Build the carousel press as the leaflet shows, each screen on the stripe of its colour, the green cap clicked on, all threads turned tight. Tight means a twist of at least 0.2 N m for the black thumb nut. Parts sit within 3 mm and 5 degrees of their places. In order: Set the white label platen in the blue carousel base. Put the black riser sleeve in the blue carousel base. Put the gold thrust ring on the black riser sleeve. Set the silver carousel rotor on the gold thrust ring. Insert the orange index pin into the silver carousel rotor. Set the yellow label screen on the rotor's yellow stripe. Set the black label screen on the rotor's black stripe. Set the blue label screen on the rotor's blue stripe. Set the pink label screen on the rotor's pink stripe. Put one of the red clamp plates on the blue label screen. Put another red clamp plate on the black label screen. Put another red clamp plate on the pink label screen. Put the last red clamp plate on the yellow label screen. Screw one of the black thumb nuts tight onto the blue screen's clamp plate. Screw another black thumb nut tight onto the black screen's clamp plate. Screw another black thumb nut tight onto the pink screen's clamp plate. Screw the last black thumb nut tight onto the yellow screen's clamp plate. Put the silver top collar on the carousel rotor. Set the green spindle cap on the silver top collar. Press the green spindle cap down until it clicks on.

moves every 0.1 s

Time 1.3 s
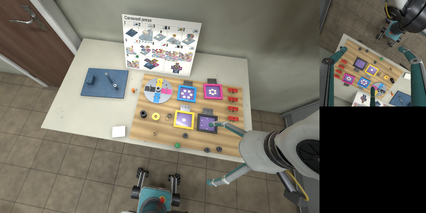C570 R547613253500600500401500515175t500404700i583548700m417548700e597571185

R499499499
R498496498e499497496
R498491497501500500500e491487487
R498482495e484475479
R498474494e479465475
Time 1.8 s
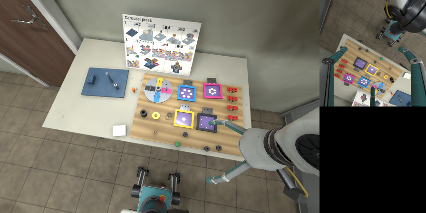C570 R547613255500600500401500515175t500404700i583548700m417548700e594570184

R498468495e476459476
R498464497501500499500e480460483
R498466499e488465490
R499469500e496470496
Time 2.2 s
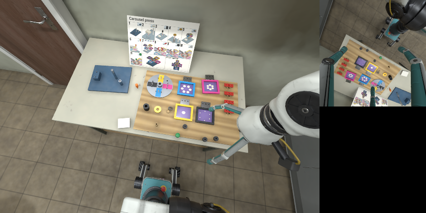C569 R549613268500600501401500515175t500404700i583548700m417548700e589568192

R500473500e500473499
R499473500e502474501
R499472500e503474501
R498471500e503474502
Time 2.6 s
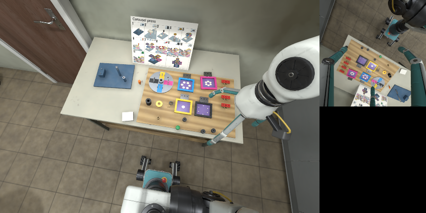C569 R551615280500600501401500515175t500404700i583548700m417548700e590568203

R499472500e503474502
R499473500e503474502
R499473501500500500500e502474503
R499473502e502475504
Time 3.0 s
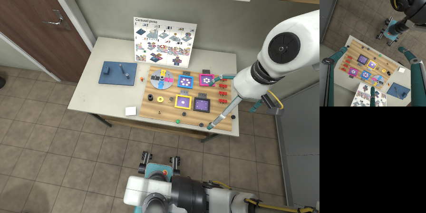C569 R553617295500600501401500515175t500404700i583548700m417548700e593571218

R498475502499500500500e502476504
R499480502e504477504
R499487502e504483503
hold
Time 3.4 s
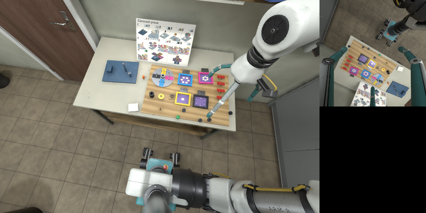C569 R555619305500600500401500515175t500404700i583548700m417548700e594572229

hold
R499499500
hold
hold
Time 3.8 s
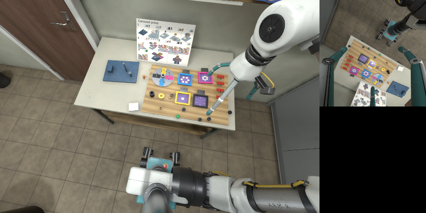C569 R555620307500600500401500515175t500404700i583548700m417548700e594572230

hold
B503505507
B508513521
B515524536
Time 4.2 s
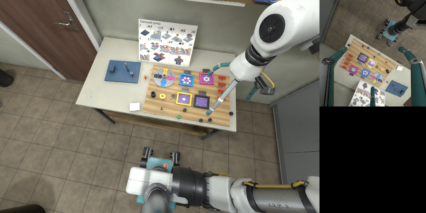C569 R554620307500600501401500515175t500404700i583548700m417548700e592572232

B520535550
B524543561
B526548569
R495497499500500500500 B527549573
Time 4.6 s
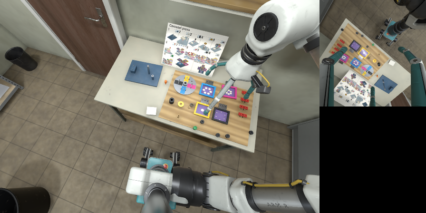C569 R552620307500600500401500515175t500404700i583548700m417548700e589571232

B527548573
B525544568
B523538560
B518531548
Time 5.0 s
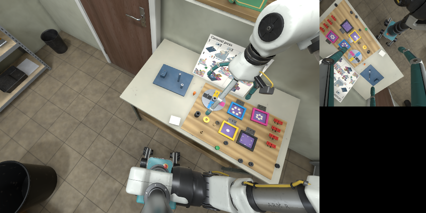C570 R555620307500600500401500515175t500404700i583548700m417548700e595572230

B513522534
R503499496 B507512518
hold
hold
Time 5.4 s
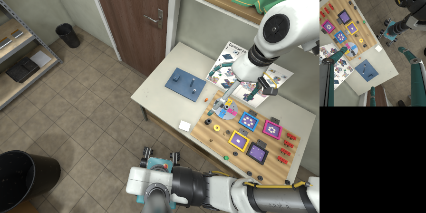C570 R557620306500600500401500515175t500404700i583548700m417548700e598573229

hold
hold
hold
hold
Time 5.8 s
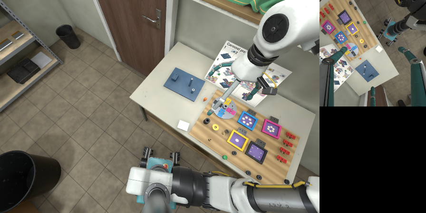C569 R555620307499600500401499515175t500404700i583548700m417548700e595572230

hold
hold
hold
hold
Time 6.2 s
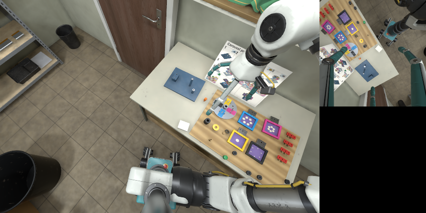C569 R555620307500600500401500515175t500404700i583548700m417548700e594572230

hold
R500499498
R503498497501500501500
R509497496502500501500
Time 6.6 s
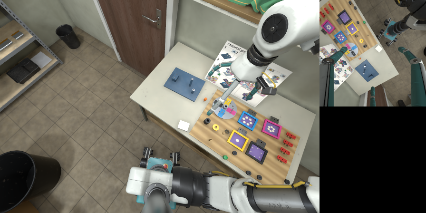C569 R556620307499600500401499515175t500404700i583548700m417548700e595572230

R516496494503499502500e513507486
R522496491504499503500e516509480
R527495489505498505500e520513474
R532496486506498506500e524517470
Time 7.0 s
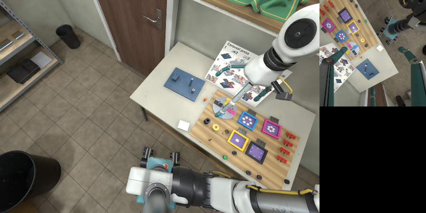C569 R563619305495600505401494513175t500404700i583548700m417548700e600575224

R537498485507497507500e528522467
R540501483508496507500e531528465
R542504481509494508500e534534463
R543508481510493509500e535540463
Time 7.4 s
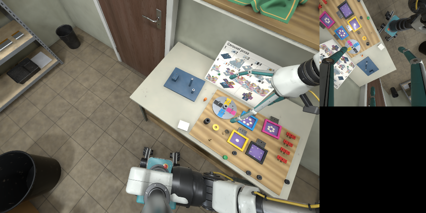C569 R576619300485598514402484507175t500404700i583548700m417548700e609583213

R542512481511491510500e536546464
R539518483512490510500e537552467
R535524485512487510500e538559471
R529529489513485511500e537564477
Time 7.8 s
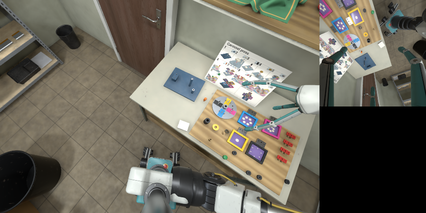C569 R588625296471593524404472492175t500404700i583548700m417548700e620599202

R523534493513483511500e536569485
R515540498513482510500e534573494
R506545502511481509500e531573503
R496550508510479507500e527571513
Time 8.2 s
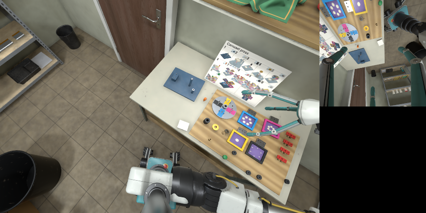C569 R592637295456585530411464472175t500404700i583548700m417548700e631622198

R485553512508478505500e524571523
R475555515506478503500e520567533
R466555517504477501500e517561542
R457554518502476499500e512554549
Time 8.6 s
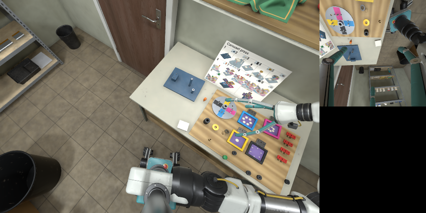C569 R586654299445580524423463448175t500404700i583548700m417548700e638644208

R450550517502474497500e507543554
R444546516502473494500e502532558
R441541514503473492500e498522559
R439537511504472489500e495514560
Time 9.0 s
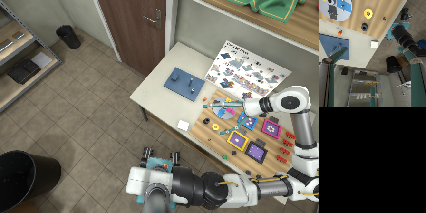C569 R566673304445583507443469424175t500404700i583548700m417548700e639657228

R440533508505472488500e491508561
R443529505506472487500e488499559
R448525502506473486500e485493557
R453523500506474485500e484486552
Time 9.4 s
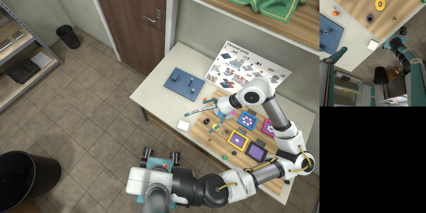C569 R549683305458591496467481408175t500404700i583548700m417548700e636658249

R459520498506476484500e483482548
R464519497507477484500e481479544
R470517496507479484500e481476538
R476515496506481484500e483478533
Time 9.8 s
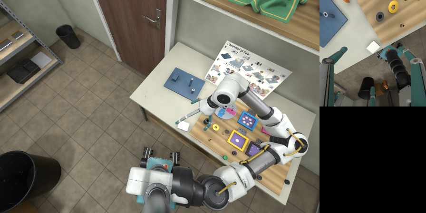C569 R540690304474596494487491401175t500404700i583548700m417548700e629652266

R481512496506483485500e483477528
R486511496505485487500e484480523
R490509497504487488500e486479518
R493507497504489490500e489484513
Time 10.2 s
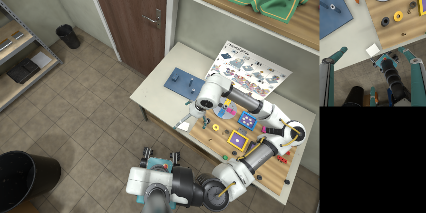C569 R537694303491600497505497400175t500404700i583548700m417548700e623644275

R495505498503492492500e491485509
R496503498502494494500
R497501499501496496500
R498500499
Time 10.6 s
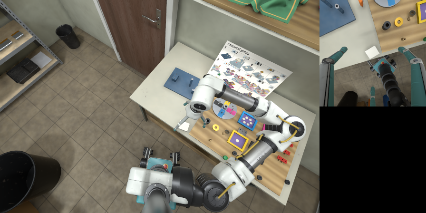C569 R536696303499600499513499401175t500404700i583548700m417548700e620639279

hold
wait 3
R497498499
hold
R497498499
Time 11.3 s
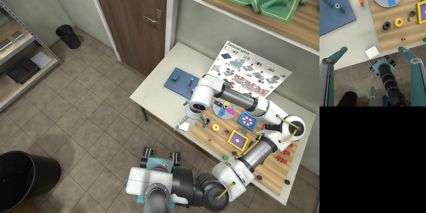C569 R536696302500600500514500401175t500404700i583548700m417548700e619639279

hold
hold
R498503498
R498510497501501500500
R497524495500507500500
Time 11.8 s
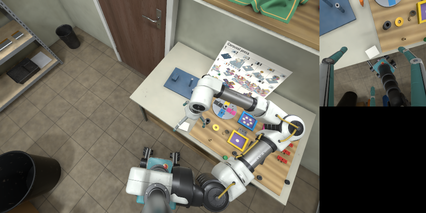C569 R535697302500600500513500401175t500404700i583548700m417548700e619640279

R497539493500514500500
R496555491500525500500
R496565491500533500500e504528497
R495565491500534500500e503527498
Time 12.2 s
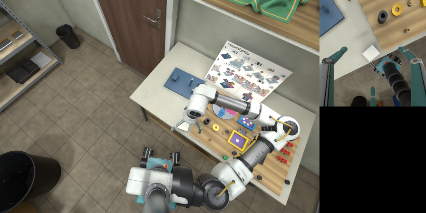C569 R535713300500600500490500401175t500404700i583548700m417548700e620647279

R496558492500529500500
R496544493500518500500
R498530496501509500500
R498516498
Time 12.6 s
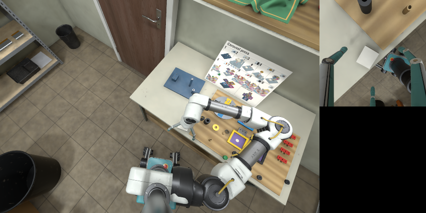C570 R534730298500600500465499406175t500404700i583548700m417548700e620654280

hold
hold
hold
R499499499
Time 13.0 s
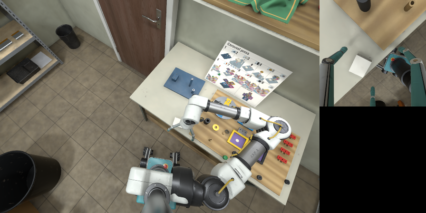C569 R534732298500600500464500407175t500404700i583548700m417548700e620655280

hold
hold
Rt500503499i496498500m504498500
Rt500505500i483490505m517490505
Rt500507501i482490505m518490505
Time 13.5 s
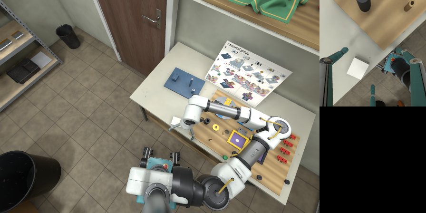C569 R534732298500600500464500407160t500408699i572542703m428542703e620655280

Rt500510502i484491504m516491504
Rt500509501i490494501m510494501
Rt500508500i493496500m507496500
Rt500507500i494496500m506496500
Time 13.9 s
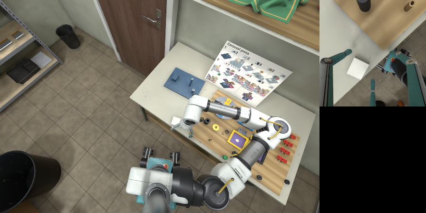C569 R534732298500600500464500407131t500420701i558534705m442534705e620655280

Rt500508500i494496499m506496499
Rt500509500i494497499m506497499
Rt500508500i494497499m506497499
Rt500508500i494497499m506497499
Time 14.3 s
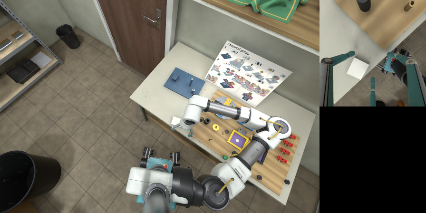C569 R534732298500600500464500407113t500430701i551530704m449530704e620655280

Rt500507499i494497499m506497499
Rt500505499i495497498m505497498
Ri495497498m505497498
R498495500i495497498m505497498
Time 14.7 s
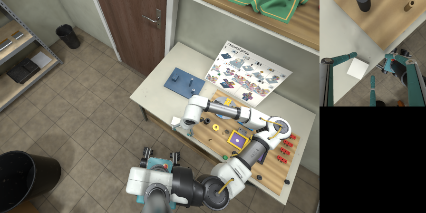C569 R534732298500600500464500407095t500437700i543525701m457525701e620655280

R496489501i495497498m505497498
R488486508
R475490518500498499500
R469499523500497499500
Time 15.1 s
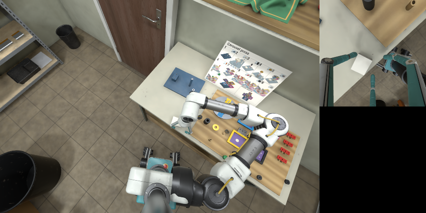C569 R529728302500600500465500406089t500437700i539523700m461523700e617654284

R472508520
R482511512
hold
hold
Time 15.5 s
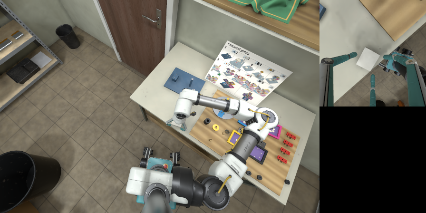C570 R524731306501600500467500406089t500437700i539523700m461523700e611655291

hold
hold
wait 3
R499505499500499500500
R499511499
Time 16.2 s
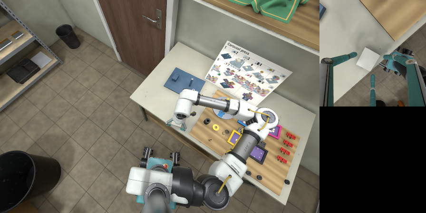C570 R524732306500600500467500406089t500437700i539523700m461523700e611656291

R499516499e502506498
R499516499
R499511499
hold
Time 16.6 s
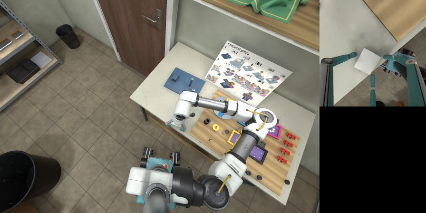C570 R524737306500600500468500405089t500437700i539523700m461523700e611658291

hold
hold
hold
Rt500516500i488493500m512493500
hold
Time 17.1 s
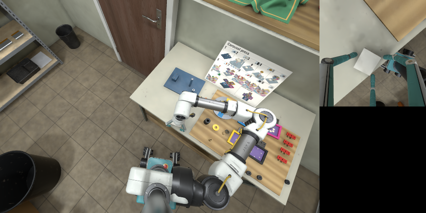C570 R524738306500600500468500405088t500438700i538522700m462522700e611658291

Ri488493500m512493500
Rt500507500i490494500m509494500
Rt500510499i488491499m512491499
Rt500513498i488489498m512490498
